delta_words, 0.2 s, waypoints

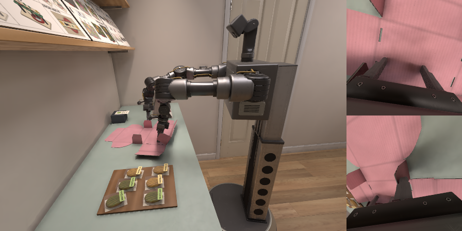R -214 485 1136, -5 95 -31, 15 31 94, 0. L -114 535 957, -21 98 3, 15 0 99, 89. Base. Camera 552, -2 37 93, 100 5 0

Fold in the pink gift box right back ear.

R left 7 down 13 near 31 tipnear 2 L down 12 tipaway 0 open 1
